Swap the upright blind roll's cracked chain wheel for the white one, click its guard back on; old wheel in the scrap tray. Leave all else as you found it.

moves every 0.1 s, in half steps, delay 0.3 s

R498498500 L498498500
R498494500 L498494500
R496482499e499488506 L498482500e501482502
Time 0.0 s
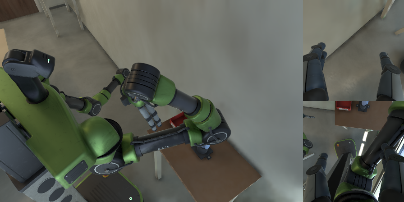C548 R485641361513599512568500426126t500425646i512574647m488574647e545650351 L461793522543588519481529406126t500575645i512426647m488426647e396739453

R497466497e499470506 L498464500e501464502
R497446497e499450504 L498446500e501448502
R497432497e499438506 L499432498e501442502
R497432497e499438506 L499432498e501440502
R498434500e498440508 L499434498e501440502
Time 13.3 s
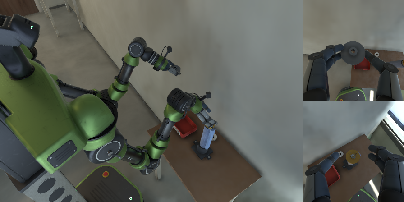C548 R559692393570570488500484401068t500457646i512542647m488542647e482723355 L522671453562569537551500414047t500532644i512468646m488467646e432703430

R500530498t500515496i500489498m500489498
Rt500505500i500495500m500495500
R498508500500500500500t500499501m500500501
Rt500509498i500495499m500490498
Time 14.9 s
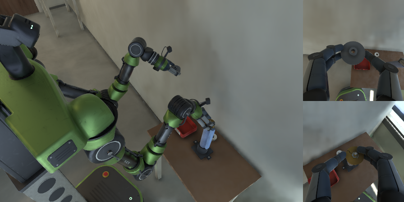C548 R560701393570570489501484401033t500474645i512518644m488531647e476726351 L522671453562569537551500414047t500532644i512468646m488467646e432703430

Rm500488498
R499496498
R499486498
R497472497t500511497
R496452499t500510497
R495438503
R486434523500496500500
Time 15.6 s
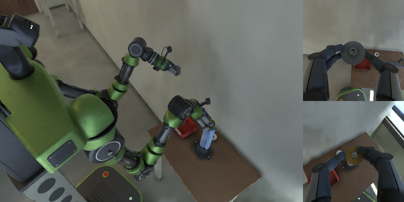C548 R560701393570570489501484401034t500473645i512519644m488530647e477726351 L522671453562569537551500414047t500532644i512468646m488467646e432703430

R474442547500490498500
R458470576501482496500
R449504594500476494500 Lt500467488m500530491
R446544598500472492500
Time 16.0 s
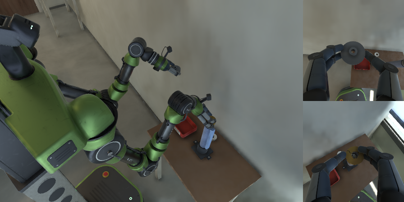C548 R559692394570570490502484401033t500474644i512519644m488531647e484722357 L522671453562569537551500414047t500532644i512468646m488467646e432703430

R450574593501468490500
R457600580502468490500
R463612571504466493500
R468622562503464497500
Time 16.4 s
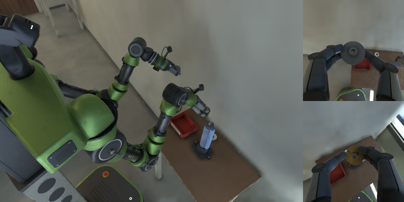C548 R553693409573568498513483402033t500474644i512519644m488531647e477724358 L522671454562569537551500414047t500532644i512468646m488467646e432703430

R471626559501462502500
R474628555499462506500
R475628551498462508500
R476628546496462509500t500508498m500486496
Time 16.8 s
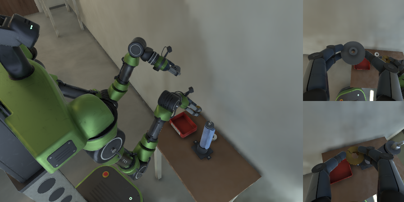C548 R548711420575565512530483406033t500474644i512519644m488531647e466729349 L522671453562569537551500414047t500532644i512468646m488467646e432703430

R480624540496464507500
R484612531499470506500
R488598522499478504500
R491574512t500510498i500499500m500485496
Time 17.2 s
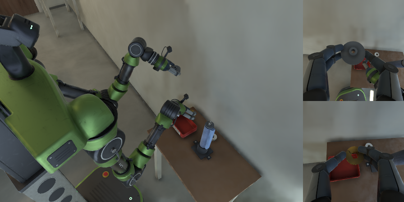C548 R544731429568569526549483415033t500474644i512519644m488531647e461730344 L522671453562569537551500414047t500532644i512468646m488467646e432703430

R494552507t500511498i500498500m500484496
R496528501500496500500
Rt500510498i500499500m500486497
R498504500t500508498i500502500m500487497
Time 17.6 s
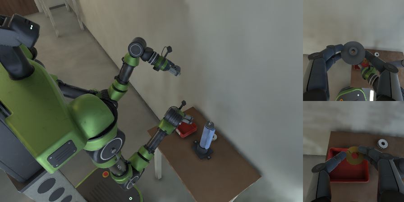C548 R542746433563570533559483421033t500474645i512518644m488531647e460730341 L522671453562569537551500414047t500532644i512468646m488467646e432703430

Rt500506499i500503501m500489498
Rt500504499i500505501m500490498
Rt500503499m500491498
hold
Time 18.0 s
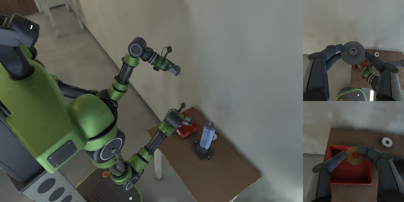C548 R542749433563570534560484422033t500475645i512518644m488531647e459730341 L522671453562569537551500414047t500532644i512468646m488467646e432703430

Rt500505499i500501500m500489498
Rt500509498i500497500m500487497
Rt500513497i500495499m500485497
R496502499
R493520502t500511497m500486497
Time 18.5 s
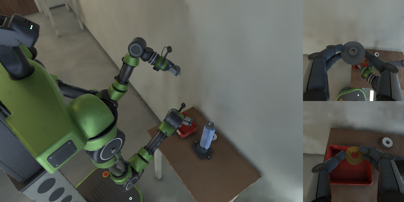C548 R542749433563570534560484422036t500473645i512522645m488530647e459730341 L522671453562569537551500414047t500532644i512468646m488467646e432703430

R490542506t500507498i500501500m500488497
R487560509t500504499i500504501m500489498
R487566509t500502499i500505501m500491498
R490556508t500502500i500505501
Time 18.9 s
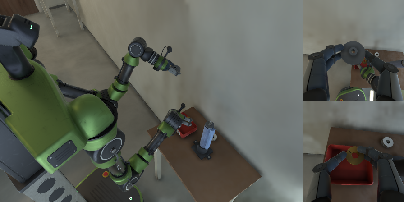C548 R542751433563570533560483422032t500475645i512517644m488531647e459730341 L522671453562569537551500414047t500532644i512468646m488467646e432703430

R490542506i500502501m500490498
R493524502t500507499i500499500m500488498
Rt500512497i500495499m500487497
Rt500511497i500496499
